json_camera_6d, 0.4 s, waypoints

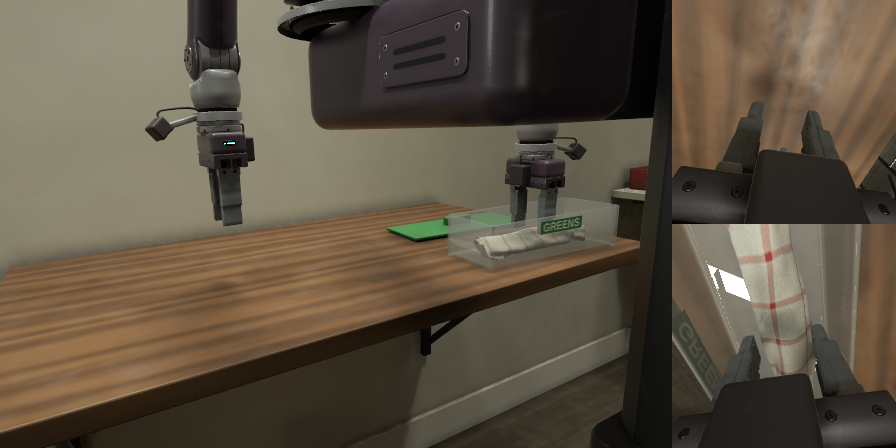R 369 0 851, 4 97 23, -41 -19 89, 52. L -165 -15 685, 4 98 22, 48 17 -86, 40. Base. Camera 250, -4 -98 -22
{"right": {"position": [0.369, 0.000, 0.851], "rotation": [-0.909, 0.134, -0.394, -0.414, -0.193, 0.890], "gripper": 0.052}, "left": {"position": [-0.165, -0.015, 0.685], "rotation": [0.878, -0.139, 0.459, 0.478, 0.171, -0.862], "gripper": 0.040}, "base": [0.000, 0.000, 0.000]}

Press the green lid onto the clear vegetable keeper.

{"right": {"position": [0.352, -0.115, 0.813], "rotation": [-0.910, 0.133, -0.394, -0.413, -0.191, 0.890], "gripper": 0.052}, "left": {"position": [-0.166, -0.015, 0.685], "rotation": [0.878, -0.140, 0.458, 0.477, 0.172, -0.862], "gripper": 0.040}, "base": [0.000, 0.000, 0.000]}
